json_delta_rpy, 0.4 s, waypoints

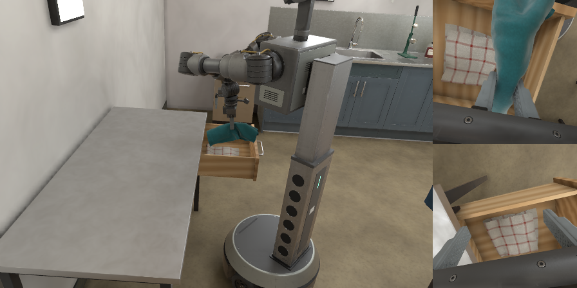R 565 -168 876, 0 0 -100, -77 -64 0, 110. L 348 34 887, -10 -8 -99, -64 77 0, 25. Base. Camera -620 1289 1631, 57 -67 -48, -74 -67 5

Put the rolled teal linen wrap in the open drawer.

{"right": {"position": {"x": 0.0, "y": 0.1, "z": 0.1}}, "left": {"position": {"x": 12.8, "y": 13.8, "z": -153.8}, "rotation": {"roll": 6.4, "pitch": -0.3, "yaw": -0.1}, "grip": 0.14}}
